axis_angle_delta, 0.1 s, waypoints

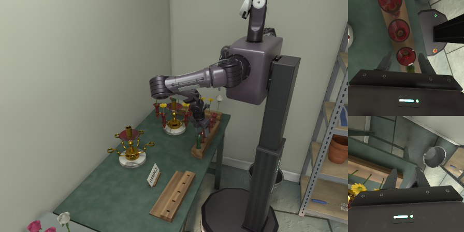R 373 -447 191, 0 0 -100, -78 -62 0, 44. L 276 61 124, -5 -25 -97, -98 19 0, 62. Base. Camera -299 1187 984, 49 -71 -51, -83 -56 -3

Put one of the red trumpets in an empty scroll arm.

right position: 0.0 0.1 0.1
left position: 0.0 0.0 -1.0; rotation: -0.28 -0.96 -0.07 0.1
base: 0.0 0.0 0.0
